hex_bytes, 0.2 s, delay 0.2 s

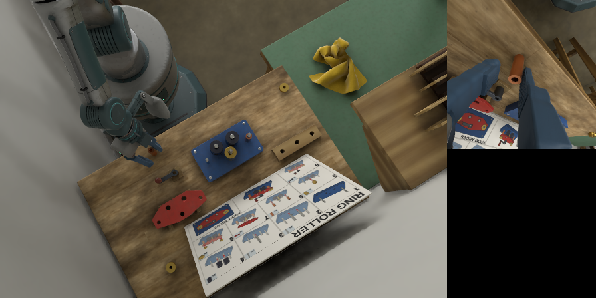R -197 994 177, 30 94 -17, 49 0 87, 34. Camera 1033, 0 98 18, 100 0 0

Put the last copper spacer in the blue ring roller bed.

800800800800800800ECC
